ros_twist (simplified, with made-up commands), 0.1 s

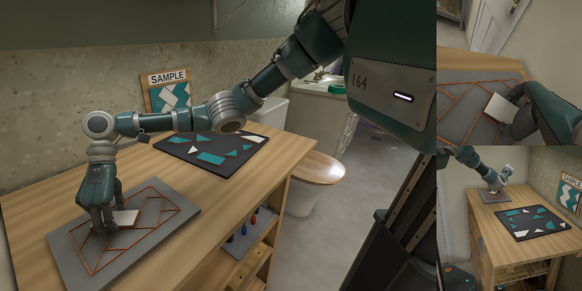R 559 -75 33, -4 0 -100, -9 100 1, 44, tips 16 17 124, 23 76 126, 6 76 125, -11 43 56, -22 42 51. Base. Camera 294 263 424, 3 -87 -49, -100 -2 -1

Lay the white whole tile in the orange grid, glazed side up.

twist: {linear: {x: 0.002, y: 0.000, z: 0.009}, angular: {x: 0.00, y: 0.00, z: 0.00}}
gripper: {position: 0.030}
thumb: {thumb_x: 0.000, thumb_y: 0.000, thumb_z: 0.000}
index: {index_x: 0.000, index_y: 0.000, index_z: 0.000}
middle: {middle_x: 0.000, middle_y: 0.000, middle_z: 0.000}
ring: {ring_x: 0.000, ring_y: 0.000, ring_z: 0.000}
little: {little_x: 0.000, little_y: 0.000, little_z: 0.000}
cmd_vel: {linear: {x: 0.000, y: 0.000}, angular: {z: 0.00}}
